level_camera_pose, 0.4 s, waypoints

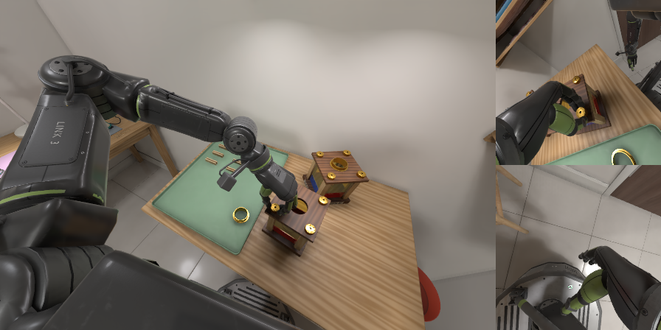R 268 980 -258, -37 77 52, 51 64 -57, 96, tips 15 -12 123, 21 106 124, 4 106 125, -13 107 122, -28 104 102. L 74 408 217, -1 100 -1, -91 0 41, 17, tips 16 -30 124, 24 -63 125, 6 -63 125, -10 -41 58, -21 -40 52. Base. Head 19 48. Camera 1425, 0 74 67, 100 0 0
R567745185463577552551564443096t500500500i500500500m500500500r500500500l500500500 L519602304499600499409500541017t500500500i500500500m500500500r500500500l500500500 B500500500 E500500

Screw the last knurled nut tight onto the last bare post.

R567745185463577552552564443096 L519602304499600500460500592002t498490497i499506498m500506498r500499499l500498499
